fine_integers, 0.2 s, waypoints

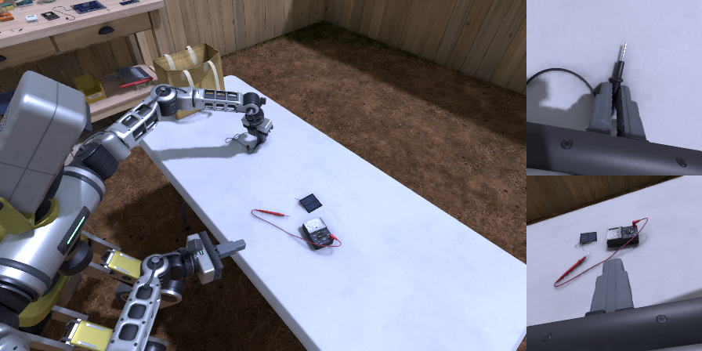R 482 48 128, 79 56 -26, 58 -82 0, 0. L 473 612 14, 14 26 -96, 88 -47 0, 7. Camera 596 -348 804, -9 69 -72, 99 11 -2
48194,4839,12845,-21372,-6775,-16287,0,47341,61227,1439,-25394,-15319,-3789,750

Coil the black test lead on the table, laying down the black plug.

48241,4882,12807,-21384,-6780,-16279,0,47331,61326,1239,-25394,-15319,-3790,2250
